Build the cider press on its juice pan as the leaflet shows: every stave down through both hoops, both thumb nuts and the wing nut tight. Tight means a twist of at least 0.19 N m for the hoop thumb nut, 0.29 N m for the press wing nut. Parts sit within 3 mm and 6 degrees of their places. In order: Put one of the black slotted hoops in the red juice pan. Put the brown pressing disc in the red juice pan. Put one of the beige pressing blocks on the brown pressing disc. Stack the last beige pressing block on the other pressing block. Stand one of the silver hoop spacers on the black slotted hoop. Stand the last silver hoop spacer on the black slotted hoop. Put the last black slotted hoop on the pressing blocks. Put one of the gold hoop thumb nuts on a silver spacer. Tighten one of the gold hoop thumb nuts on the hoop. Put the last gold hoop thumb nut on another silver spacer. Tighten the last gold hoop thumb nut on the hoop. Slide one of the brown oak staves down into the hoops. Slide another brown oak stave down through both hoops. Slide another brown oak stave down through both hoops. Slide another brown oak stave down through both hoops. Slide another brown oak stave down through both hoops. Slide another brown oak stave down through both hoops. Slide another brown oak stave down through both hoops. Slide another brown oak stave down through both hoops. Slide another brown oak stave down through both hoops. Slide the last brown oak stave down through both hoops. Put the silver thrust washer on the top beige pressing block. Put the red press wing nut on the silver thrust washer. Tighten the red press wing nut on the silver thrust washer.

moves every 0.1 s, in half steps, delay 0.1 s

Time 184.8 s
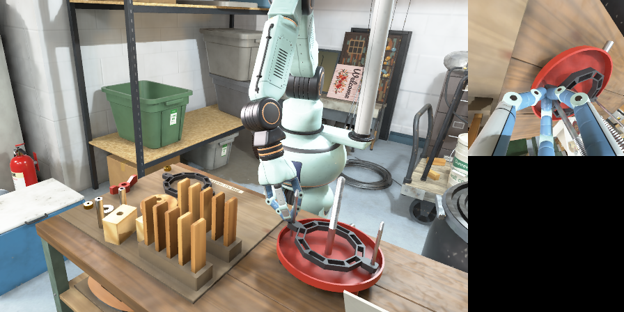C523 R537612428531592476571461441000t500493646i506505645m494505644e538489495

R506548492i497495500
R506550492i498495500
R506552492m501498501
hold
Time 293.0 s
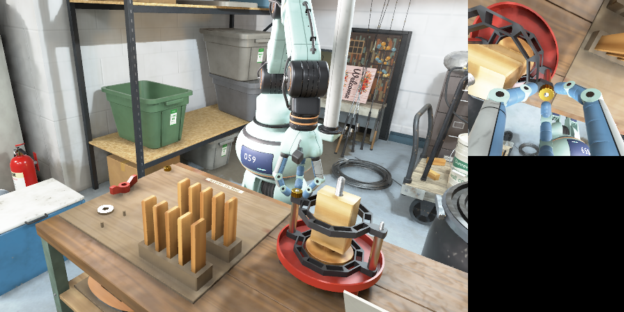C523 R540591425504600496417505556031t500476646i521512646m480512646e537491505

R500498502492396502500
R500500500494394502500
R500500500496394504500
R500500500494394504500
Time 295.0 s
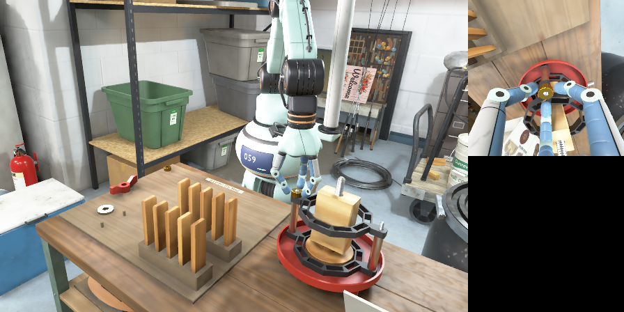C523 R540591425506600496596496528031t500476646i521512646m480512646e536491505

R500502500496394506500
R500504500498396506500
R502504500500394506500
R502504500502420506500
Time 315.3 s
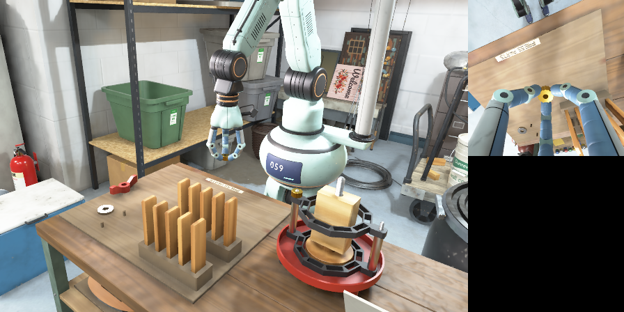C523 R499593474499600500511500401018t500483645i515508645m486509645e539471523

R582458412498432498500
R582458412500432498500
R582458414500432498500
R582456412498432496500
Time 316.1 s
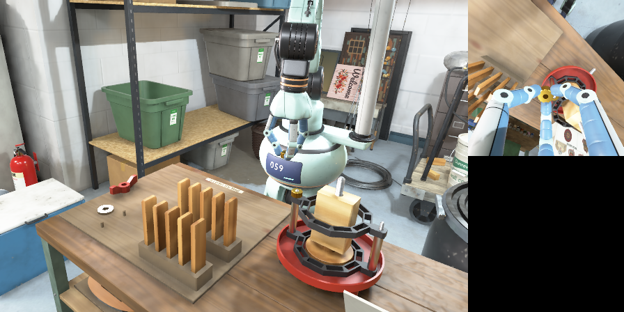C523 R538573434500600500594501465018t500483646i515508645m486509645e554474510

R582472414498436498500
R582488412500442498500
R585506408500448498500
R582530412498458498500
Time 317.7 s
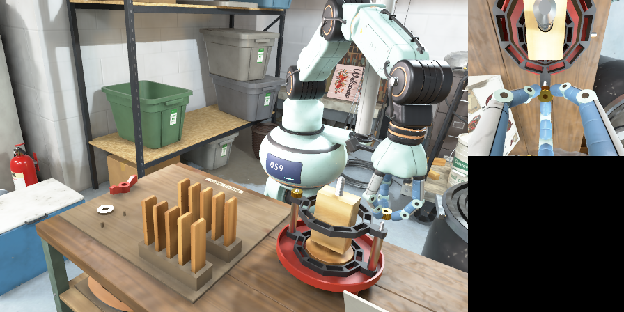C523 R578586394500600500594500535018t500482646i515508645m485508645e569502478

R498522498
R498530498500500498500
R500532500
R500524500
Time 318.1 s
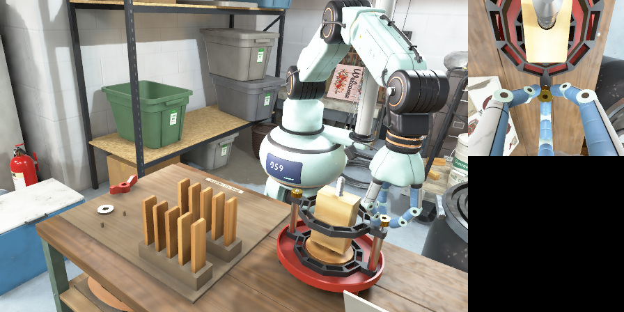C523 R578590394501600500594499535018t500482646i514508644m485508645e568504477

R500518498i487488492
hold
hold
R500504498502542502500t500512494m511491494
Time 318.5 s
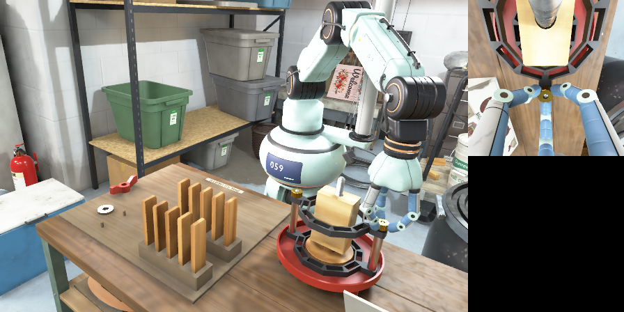C523 R578592394501600500594499535018t500483645i515508645m486508645e568504477

R500504496504586504500t500511495i488489493m509492495
R500504496502600504500t500510496i489491494m507493496
R498504498500602504500t500509496i489492494m505493497
R498504498500602502500i489493494m504493497
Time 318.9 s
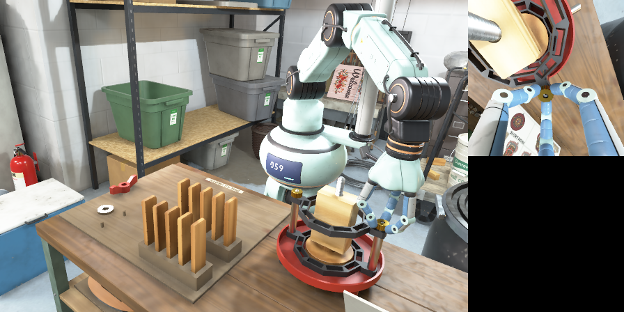C523 R578592394499600501594501467019t500482646i516507645m486509645e569506476

R500504498500604502500i490494495m503493498
R500504498498602502500t501509496
R500504500498604502500m503494498
R500504500498602502500i491495496
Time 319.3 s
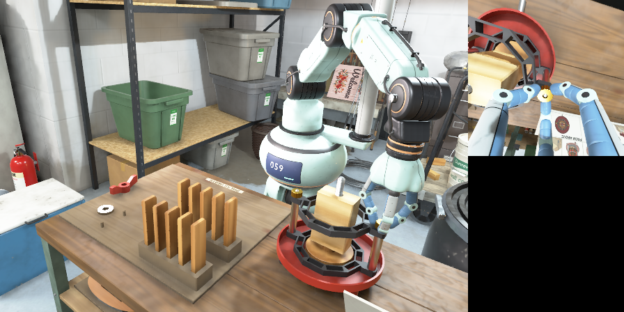C523 R578592394499600501553501415019t500481646i516507645m485508645e569506476

R500506498498604502500m503495498
R500504498498602502500
R500504500498602502500t501509496
R502506498498604502500
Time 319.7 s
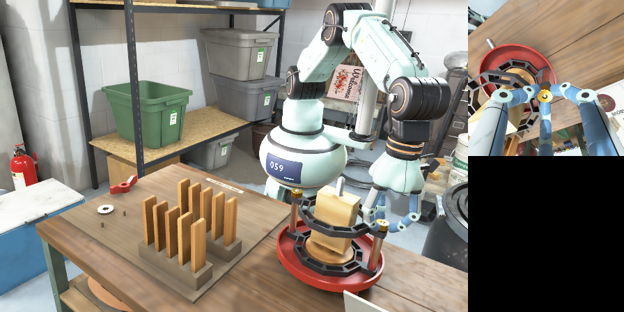C523 R577592394498600500469500405019t500481646i515507645m484508646e569505476

R502504498498604502500
R500504498498602502500
R502506498498602504500
R502504498498602504500i494493496
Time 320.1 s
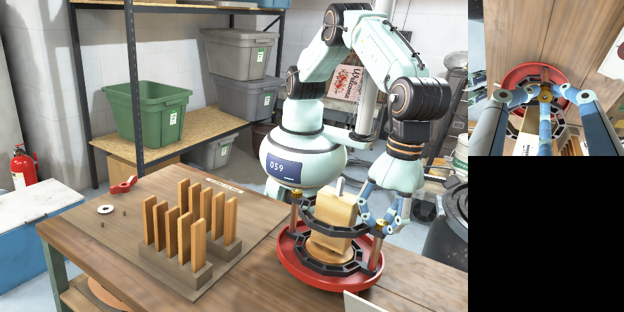C523 R577592394498600500416498445019t500482646i514508645m483508646e569505476

R502504498498602502500
R502504498498604502500
R502504498498602502500
R502504498498602504500
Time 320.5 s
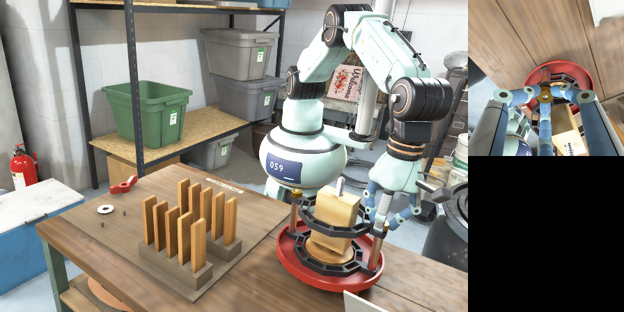C523 R577592394497600502404497529019t500483645i514509645m483508646e570506476

R502504498498602504500m506495497
R502506496498602502500
R502504496498596502500
R502504496498560502500
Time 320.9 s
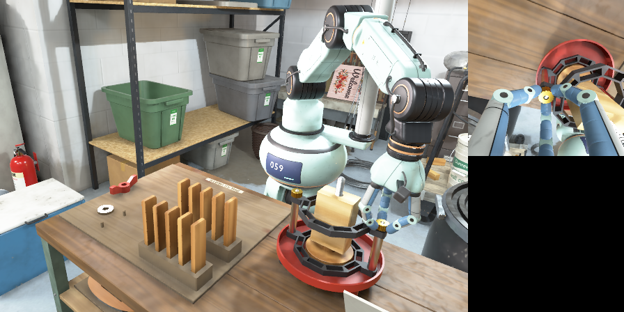C523 R577593394497600502443497582019t500483645i515509645m484510646e570507475

R502504496500522502500
hold
R500504498500500500500
hold
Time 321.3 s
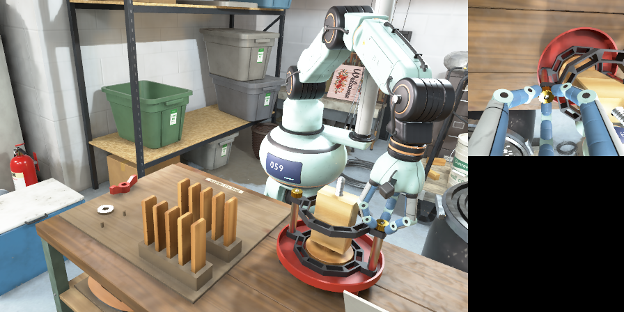C523 R578593394497600503458496591019t500483645i515509645m484510646e570507475

hold
Rt500505498i495493497m504495498
Rt500502499i498498499m501498499
Rt500499500i501501500m499500500
Rt500497500i503501500m497501500
R500504498m498501500
hold
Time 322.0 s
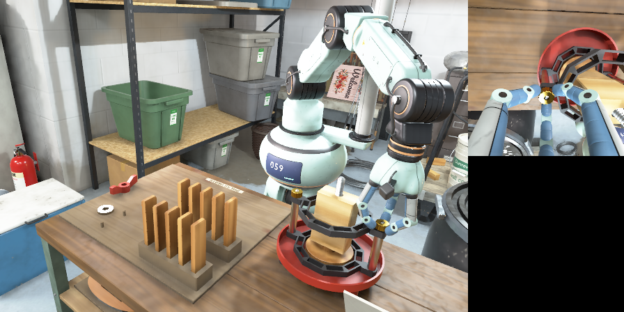C523 R577593394497600503458497591024t500481645i517510646m482511646e570507475

R502500500500492500500
R502500500502456500500
R500498500504416500500
R500496498506398500500t500498500i501501500m499500500
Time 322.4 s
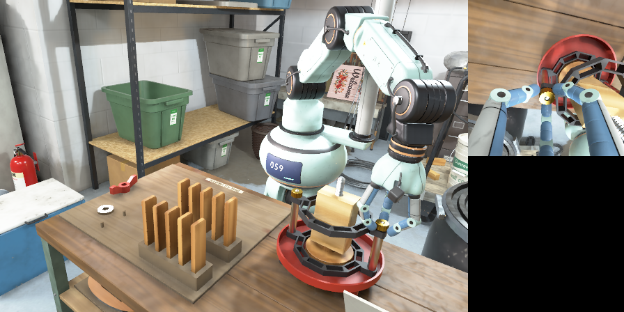C523 R578593394496600503438495578026t500480645i518510645m482512646e570507475

R502494498508394500500t500497501i502501501
R502496500508394498500m499500500
R500498500506394496500
R498500500506396494500
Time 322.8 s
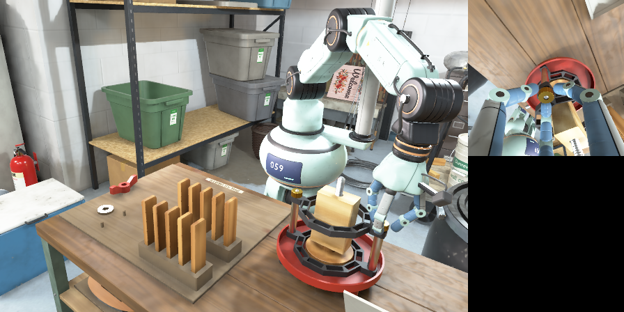C523 R578592394493600504400493499029t500478646i520511646m480512646e571508475

R498500500506396494500t500499500i501501500m499500500
R500500500506394494500t500499501m499500501
R500500500506394494500
R500500500506394494500
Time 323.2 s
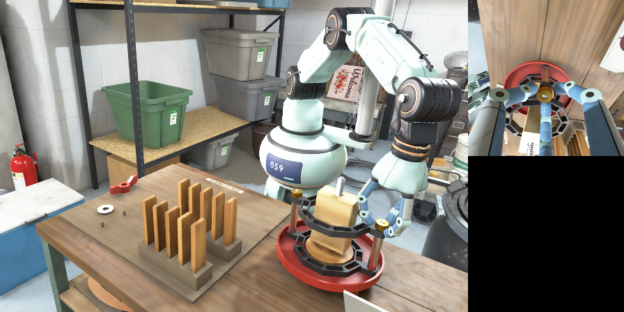C523 R578592394494600503431498428031t500476647i521512646m479512647e571508475

R500500500506394494500
R500500500506394494500
R500500500506396494500
R500500500506396494500
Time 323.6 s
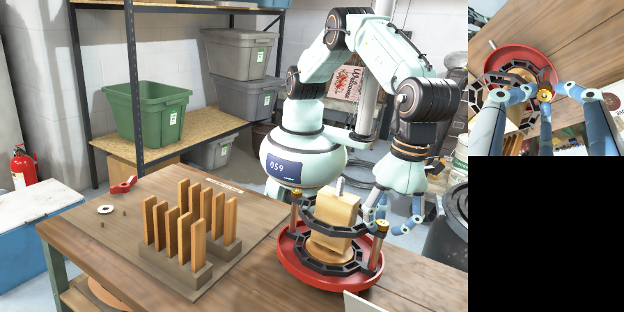C523 R578592394495600503494503400032t500476647i521512646m479512647e570508475

R500500500506394494500
R500500500506396494500
R500500500506394494500
R500500500506394494500
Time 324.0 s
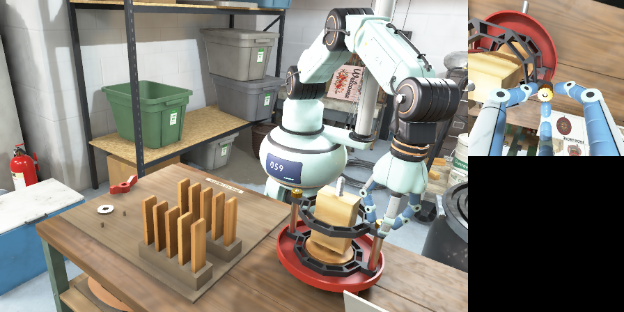C523 R578592394496600504574506434032t500476647i521512646m479512647e570508474

R500500500506394494500
R500500500504394494500
R502500500504392494500
R502500500506394494500
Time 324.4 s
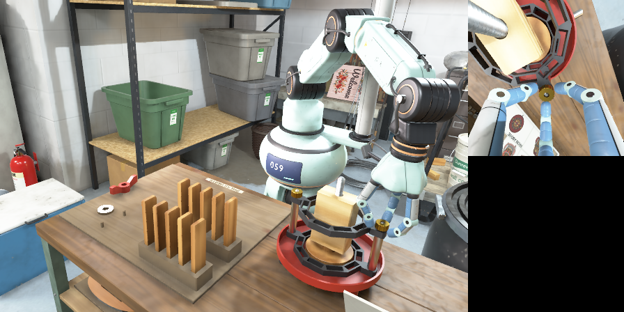C523 R578592394496600505600504498032t500476647i521512646m479512647e570508474

R500502500506394494500
R500502500504396494500
R500502500502396492500
R500504500500394492500
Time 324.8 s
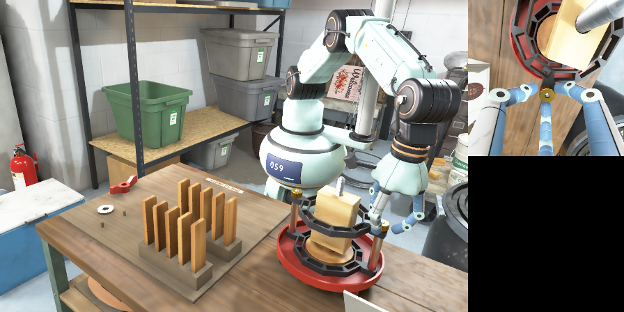C523 R578592394496600505563499578032t500476647i521512646m479512647e570509474

R498504500498402492500
R498502502500440494500
R500500500500478498500
hold
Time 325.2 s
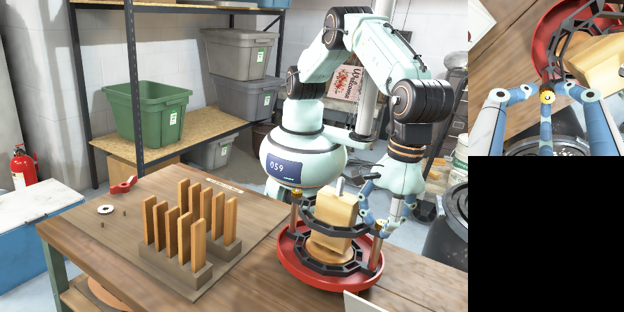C523 R578593394498600503521497598031t500476647i521512646m479512647e569507475

R500500500
Rt500505500i496497501m506497500
R500500502i491494501m509495500
R502498504t500506500i491495500m505497500
Rt500506500i498499499m501499499
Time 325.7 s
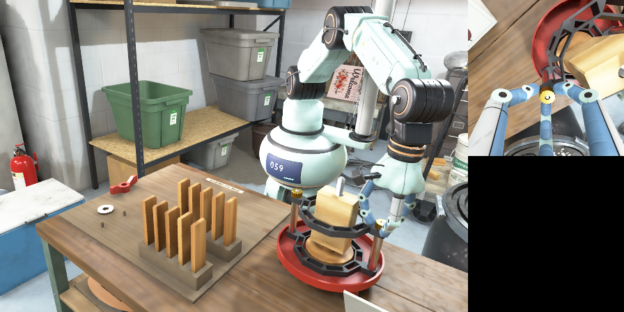C523 R578593394498600503520498598024t500480647i518510647m483510647e569507475

Rt500501499i496499498m503499498
Rt500504498i491496496m508496497
Rt500506496i486493494m512494495
Rt500509496i484492493m514492494
Rt500506497i488495495m509495496
R502500500500508500500t500508497i487494494m511494495
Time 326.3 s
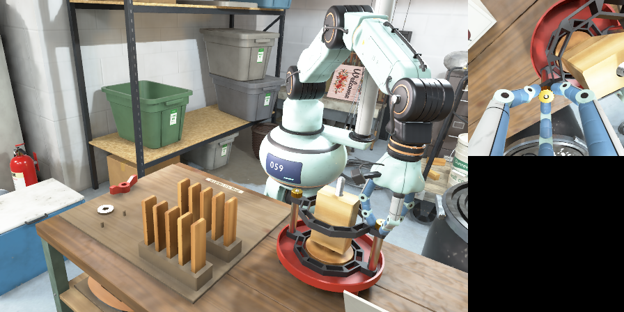C523 R578593394498600503521498598019t500482646i516508647m485508647e570507475

R502500500498544502500i486493493m512494494
R500502500498584502500t500509496i485494493m512493494
R500502500498602502500
R500502500498604504500
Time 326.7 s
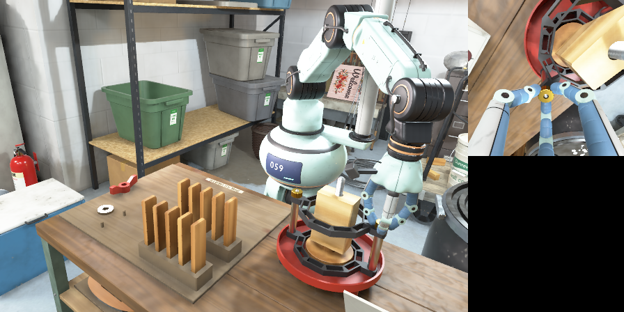C523 R578593394498600503559499580019t500482647i517507647m486508647e569506475

R500502500498606504500
R500502500498604502500
R500502500498606502500
R500502500498606502500
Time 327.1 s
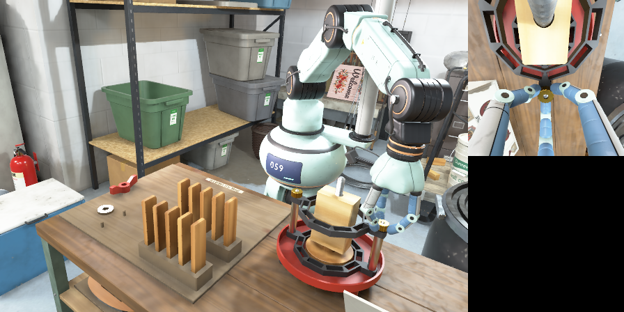C523 R578593394499600502597501523019t500482647i516507647m485508647e569506476

R502502500498606502500
R502502500498606504500
R502502500498606504500
R502502502498604502500
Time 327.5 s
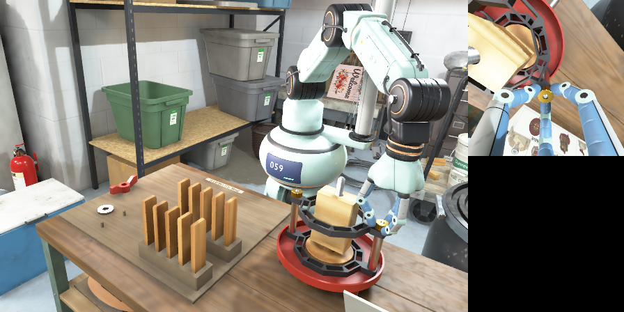C523 R578593394499600501578502437019t500482647i516507647m485508647e569506476

R500502502498604502500
R500502500498604502500
R502502500498606502500
R502502500498608502500
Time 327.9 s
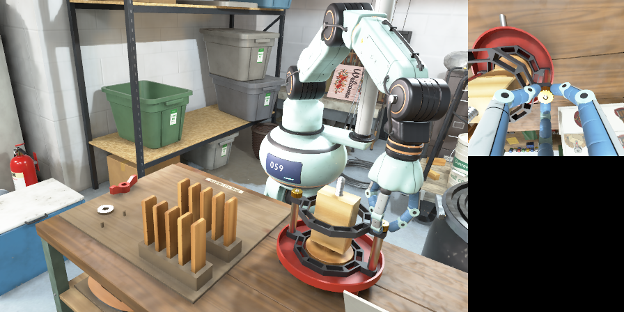C523 R578593394499600501520501402019t500482646i515508647m485508647e569505476

R502502500498606502500
R502502500498606502500
R502502502498606502500i487495495m512489493
R502502502498606502500m509485493
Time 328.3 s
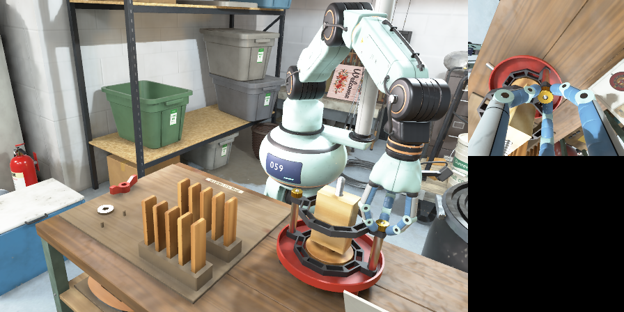C523 R578593394498600500435499424019t500482646i515508647m488514647e569505476

R502502502498606502500t500510496m507481493
R502500504500604502500i490496495m505478493
R502500506500606502500i492496497m502478494
R504502504498606502500
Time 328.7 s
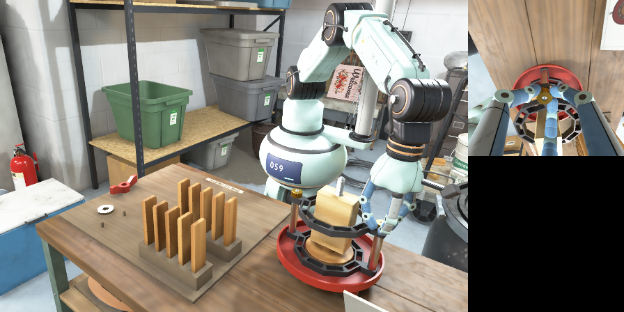C523 R577593394498600500401498484017t500482647i512509647m494515645e569505476

R506502504498606504500
R506502504500604504500
R506502502500604502500i492495495m500481495
R508502502498598502500
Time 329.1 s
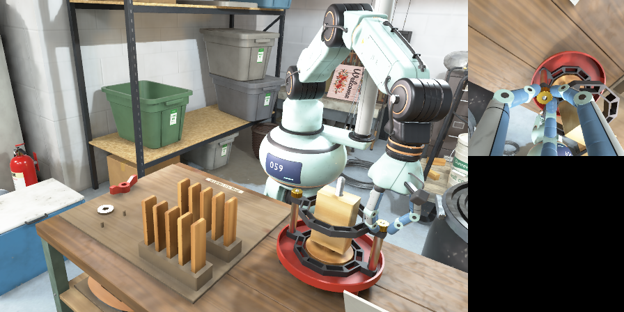C523 R577593394497600501420496559017t500482647i512509647m493515646e570506476

R508502502498562502500
hold
Rt501511495i487500495
hold
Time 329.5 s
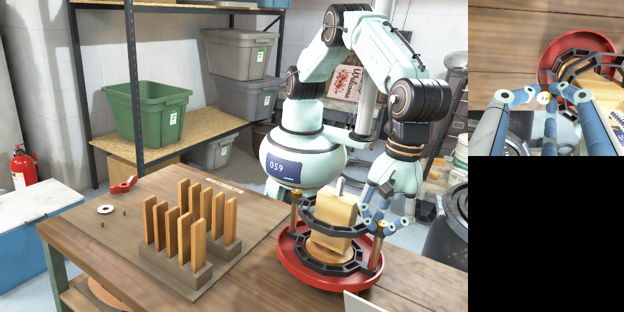C523 R577593394497600502456497590018t500482647i516504647m493515645e569506476

Rt501508497i491499497m503488497
Rt500503499i497500499m501496499
Rt500499500i501501500m499500500
Rt500496500i503502500m496501500
Rt500494500i504503500m494501500
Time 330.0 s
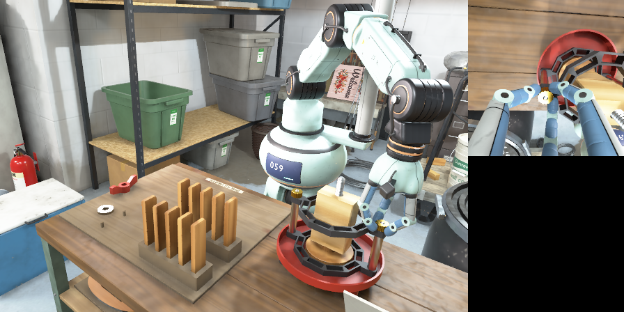C523 R577593394497600502456497590021t500481647i517505647m494517645e570506476

Rt500493500i505506499m489502501
Rt500498500i504507499m489497501
Ri502507499m492495501
R500500500500494500500i500503500
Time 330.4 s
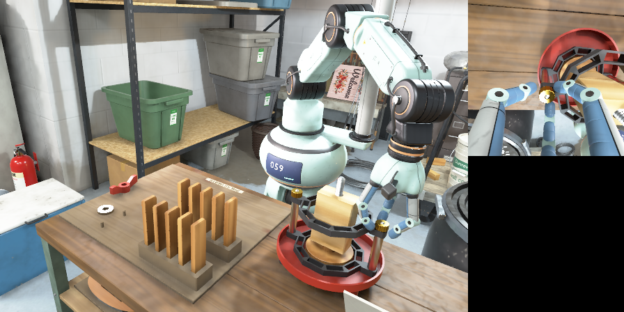C523 R578593394497600502456497590033t500475647i522510646m482516646e570506476

R500498500502456500500m498498501
R500498500504414500500i499502501
R500496498508398500500i499500500m499499500
R500494498510396500500
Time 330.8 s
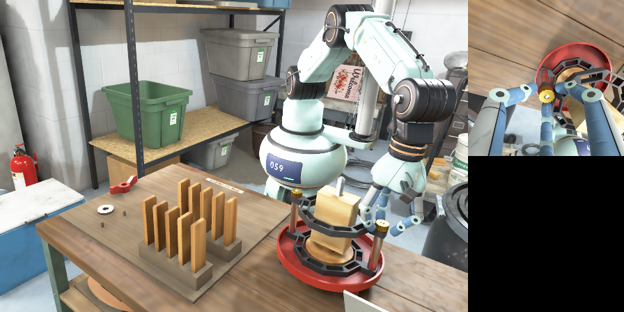C523 R578592394495600503417494555033t500476647i522513647m479513647e570507475

R500498500508394498500i499499500
R500500500506394494500
R500498500506396494500
R500500500506396494500
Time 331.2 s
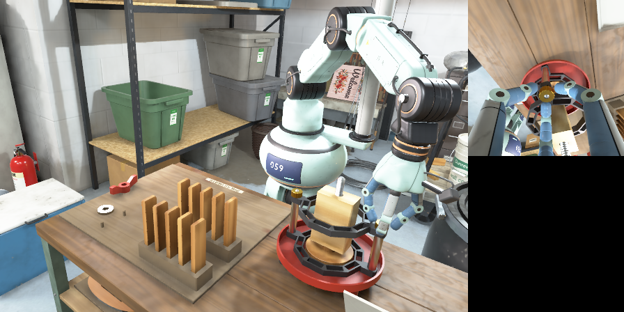C523 R578592394494600504403495478032t500476647i521512647m479512646e571507475

R500500500506396494500
R500500500506394494500
R500500500504394494500
R500500500504394494500
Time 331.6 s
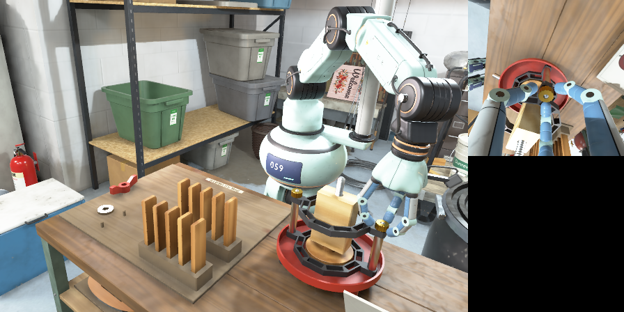C523 R578592394495600503448500415032t500476647i521512647m479512646e571507475

R500500500506394494500
R500502500506394494500
R500502500506394494500
R500500500506394494500
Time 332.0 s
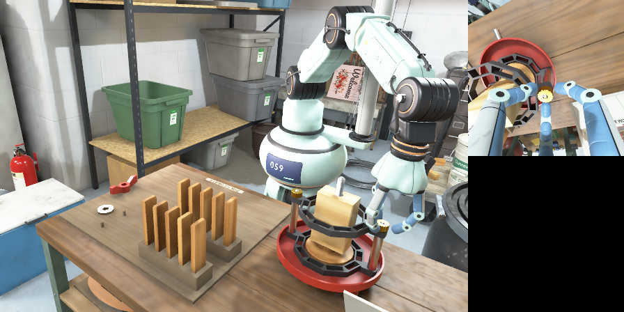C523 R578592394496600504526505404032t500476647i521512647m479512646e570507475

R500500500506396494500
R500500500506396494500
R500500500506394494500
R500500500506396494500
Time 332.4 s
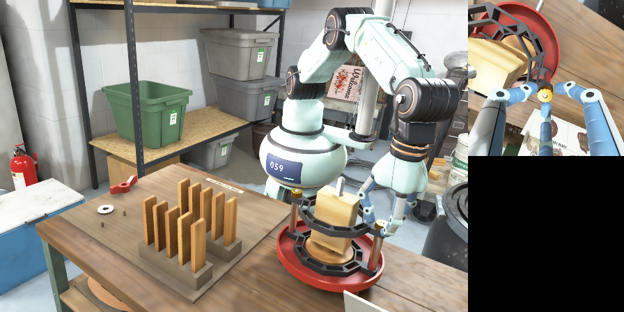C523 R578592394496600505587506452032t500476647i521512647m479512646e570508475

R500500500506394494500
R500500500504394494500
R500500500504396494500
R500500500504394494500
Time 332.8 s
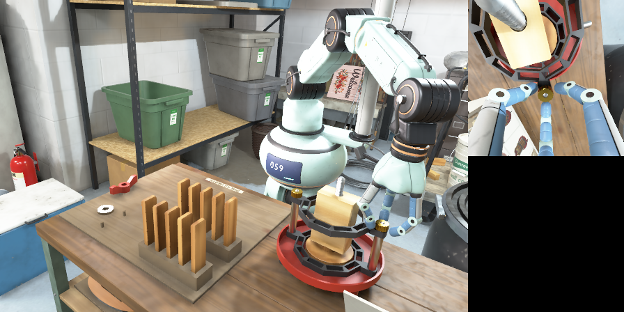C523 R578592394496600505598503519032t500476647i521512647m479512646e570508474

R502500500504394494500
R500502500502396494500
R500504500500396492500
R500504502500402492500
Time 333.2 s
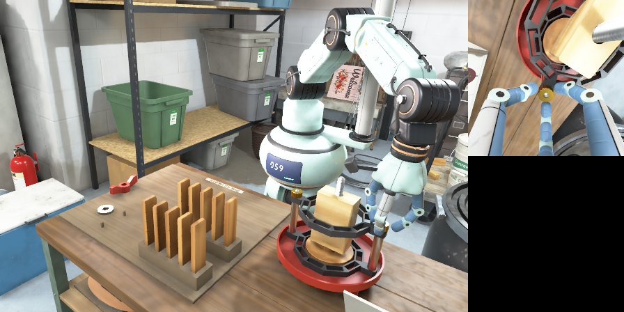C523 R578593394496600504555499584032t500476647i521512647m479512646e570508475

R500502502498438494500
R498502500500480498500
hold
R500500500500500500500
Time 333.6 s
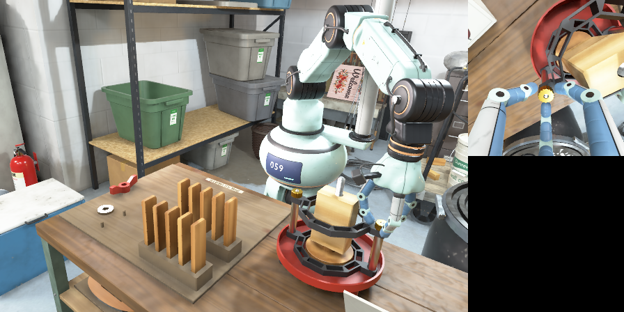C523 R578593394497600503520498598032t500476647i520512647m479512646e570507475

hold
hold
Rt500506500i495497500m505497500
R500500498498500500500t500503499i498499499m501499499
Rt500505498i494496498m506497498
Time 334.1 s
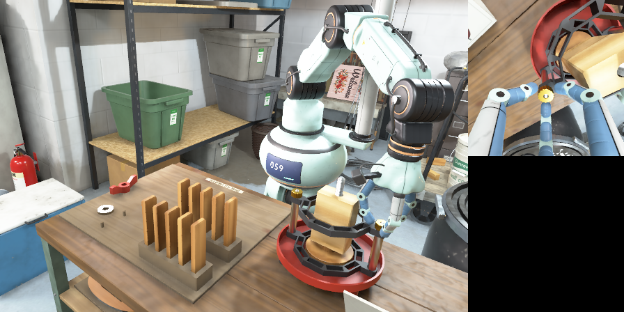C523 R578593394497600503520498598030t500477647i520512647m480512647e570506475

R500500500t500508497i490494496m510494496
Rt500509497i489493495m511494496
Rt500505498i494496497m505497498
hold
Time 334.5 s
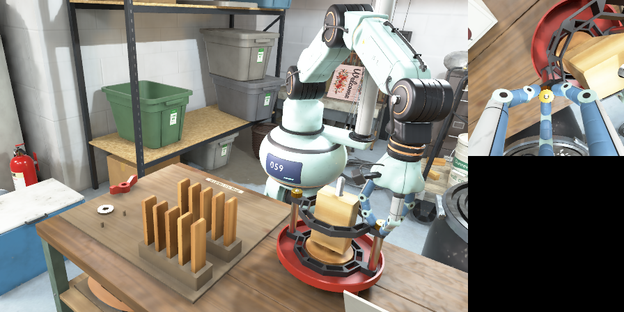C523 R578593394497600502520499598020t500482646i516509646m485508645e570506476

Rm504498498
R500500500500508500500
R500500500500544500500
R500500500500584500500
R500500500498602502500
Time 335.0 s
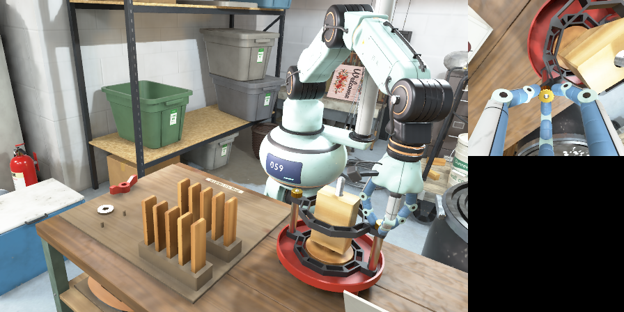C523 R578593394498600502542499591020t500482646i516509646m486509645e569506476

R500500500498606504500t500506498i492496497m505497498
R502500502498606504500t500507497i491495496m506496497
R502500502498604504500i490495496m507496497
R500500502498606502500
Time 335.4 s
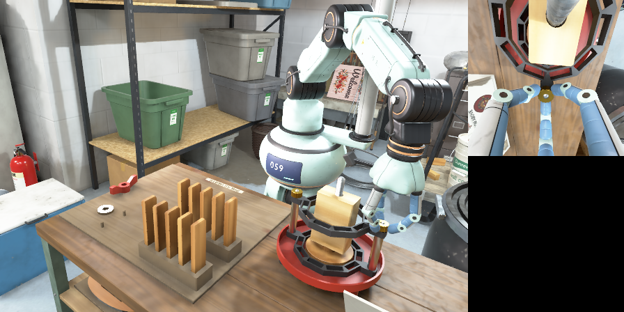C523 R578593394498600502597501523019t500481646i515508645m485508645e569506476

R500500502498606502500t500508497i492496496
R502500502498606502500
R502500500498604502500
R502500502498606502500
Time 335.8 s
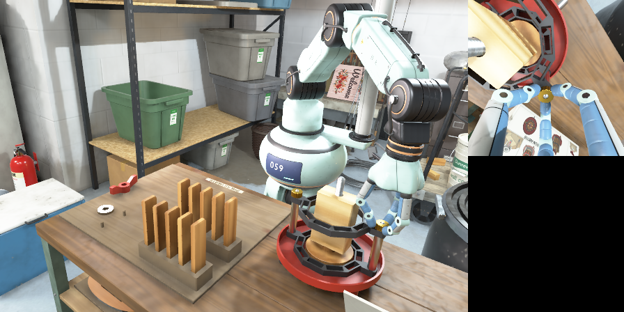C523 R578593394499600501589502455019t500481646i515509645m485508645e569506476

R502500502498604502500
R502500500498604502500
R502500500498606502500
R504500500498608502500
